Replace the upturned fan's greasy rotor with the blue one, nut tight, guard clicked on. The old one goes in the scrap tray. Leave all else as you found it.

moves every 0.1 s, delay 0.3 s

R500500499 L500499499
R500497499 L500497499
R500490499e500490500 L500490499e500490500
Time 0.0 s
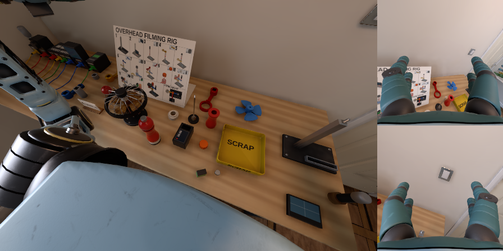C559 R614521293525507596592468478112t519434631i519566631m481566631r481434631e614584208 L451515343575507566564467431112t519566631i519434631m481434631r481566631e405587303 E525559

R500480499e500481500 L499480498e500481500
R500472498e500472500 L499472498e500473500
R499468498e501469500 L499468498e499469500
R499469498e500470500 L500469499e500470500
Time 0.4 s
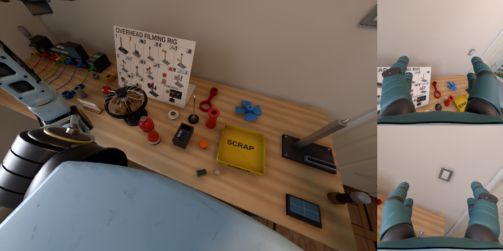C559 R614520293525507596592468478112t519434631i519566631m481566631r481434631e614584208 L452514343575507566564467431112t519566631i519434631m481434631r481566631e405587303 E525559

R499475499e498476500 L500475499e502476499
R500484499 L500485499
hold
hold
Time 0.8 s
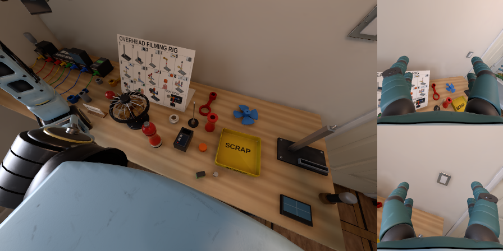C559 R614520293525507596592468478112t519434631i519566631m481566631r481434631e615583208 L451514343575507566564467431112t519566631i519434631m481434631r481566631e404586303 E525559

hold
hold
B500502502
B499510507
B497521516
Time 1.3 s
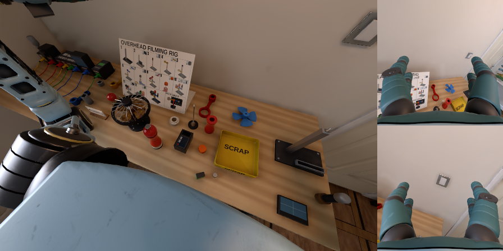C559 R614521293525507596592468478112t519434631i519566631m481566631r481434631e614584208 L451515343575507566564467431112t519566631i519434631m481434631r481566631e405587303 E525559

B495532524
B493541532
B492550538
B491556543
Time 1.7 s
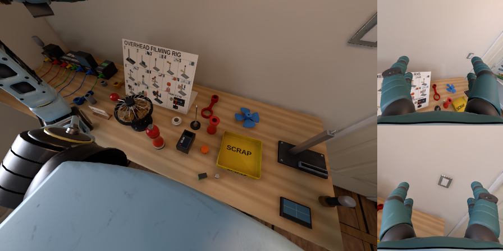C559 R614521293525507597592468478112t519434631i519566631m481566631r481434631e612584208 L451514343575508566564468431112t519566631i519434631m481434631r481566631e403587303 E525559

B490560546
L499499499 B489563548
B489564549
B489563548
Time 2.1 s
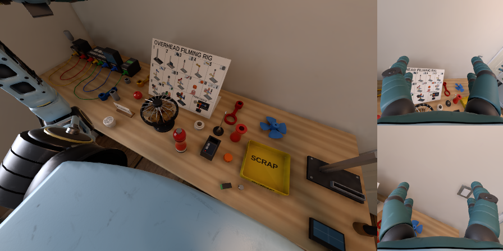C559 R614521293525507596592468478112t519434631i519566631m481566631r481434631e614584208 L451515343575507566564467431112t519566631i519434631m481434631r481566631e405587303 E525559

B490559545
B491554541
B493547536
B494539530
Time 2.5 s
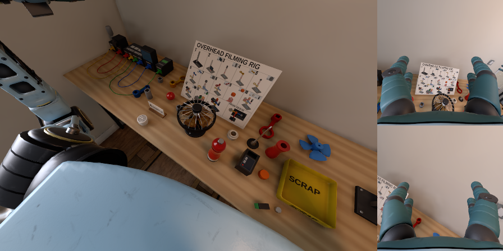C559 R614520293525507596592468478112t519434631i519566631m481566631r481434631e614584207 L451515343575507566564467431112t519566631i519434631m481434631r481566631e405587302 E525559

B496529523
B497518514
B499508506
hold
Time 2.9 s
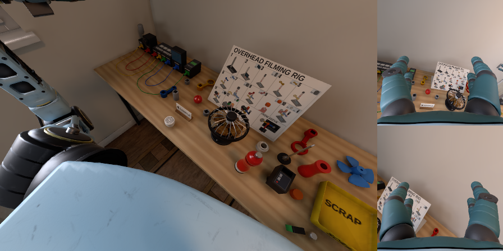C559 R614520293525507596592467478112t519434631i519566631m481566631r481434631e615584207 L452515343575507566564467431112t519566631i519434631m481434631r481566631e406586302 E525559

hold
hold
hold
hold
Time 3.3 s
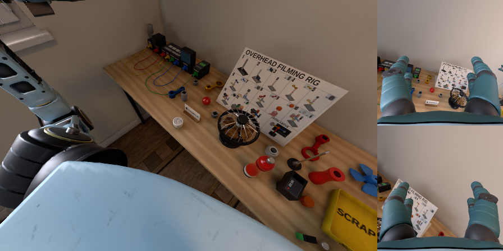C559 R614520293525507596592468478112t519434631i519566631m481566631r481434631e615584208 L452515343575507566564467431112t519566631i519434631m481434631r481566631e406586303 E525559

hold
hold
hold
Le503500503
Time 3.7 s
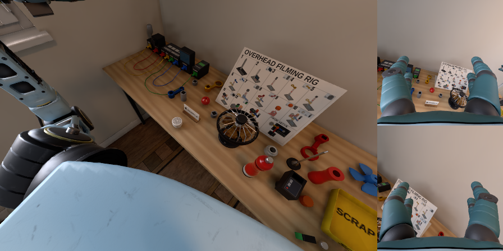C559 R614521293525507596592468478112t519434631i519566631m481566631r481434631e614584208 L451515343575507566564467431112t519566631i519434631m481434631r481566631e405587303 E525559

Le509501508
Le515501513
L504503498499501502500t500489500i500511500m500511500r500489500e515501513
L514509496498502506500t500488500i500512500m500512500r500488500e509499509
